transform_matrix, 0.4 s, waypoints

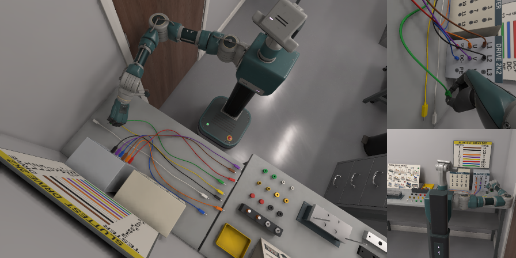R 618 -442 78, 47 -49 -73, 72 69 1, 0, tips 14 37 124, 16 58 125, 7 45 63, -10 42 56, -22 41 51. Base. Camera 704 -1 1003, -28 -11 -95, -55 84 6
matrix: -0.504 0.724 0.472 0.618 0.534 0.690 -0.488 -0.442 -0.679 0.006 -0.734 0.078; gripper: 0.000; thumb: 0.014 0.037 0.124; index: 0.016 0.058 0.125; middle: 0.007 0.045 0.063; ring: -0.010 0.042 0.056; little: -0.022 0.041 0.051
base: 0.000 0.000 0.000

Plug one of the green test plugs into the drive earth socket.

matrix: -0.684 0.367 0.631 0.646 0.273 0.930 -0.245 -0.401 -0.676 0.004 -0.737 0.086; thumb: 0.018 0.063 0.112; index: 0.021 0.031 0.112; little: -0.021 0.041 0.051
